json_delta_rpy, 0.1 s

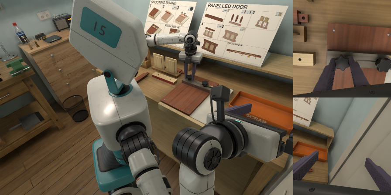R 374 -405 1238, 95 13 -29, 22 -92 33, 128. L 529 205 939, 0 0 -100, 62 -78 0, 35. Base. Camera 31 -559 1562, 19 74 -65, 93 -35 -13

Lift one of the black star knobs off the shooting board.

{"left": {"position": {"x": 0.1, "y": 0.3, "z": 0.0}, "rotation": {"roll": 0.3, "pitch": -0.1, "yaw": 11.1}, "grip": 0.21}}
